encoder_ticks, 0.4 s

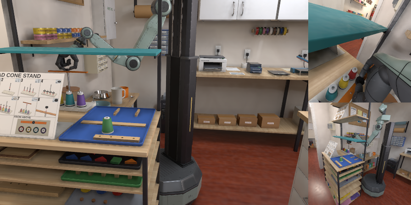R joints 20 24 106 9 -92 14, 679 -152 1078, 11 24 -96, 90 -44 0, 10, tips 22 36 128, 24 77 131, 8 53 82, -14 49 73. Torso joints 741. Base. Camera 1096 1293 1327, -57 -76 -31, -80 60 0
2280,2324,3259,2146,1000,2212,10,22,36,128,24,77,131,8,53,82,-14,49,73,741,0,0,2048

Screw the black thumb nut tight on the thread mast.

2156,2317,3268,1806,953,2608,0,23,38,127,25,73,129,8,53,78,-14,50,69,741,0,0,2048
